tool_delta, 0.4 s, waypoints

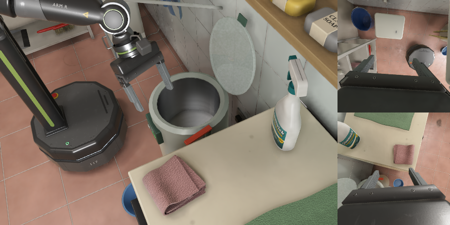R -116 611 512, 27 89 -35, -74 -4 -67, 85. L -595 626 1791, 0 100 0, 39 0 -92, 110. Camera 1696, -10 80 59, 99 13 0

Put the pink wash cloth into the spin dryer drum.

R542537504495507520500 L500500500500500500500
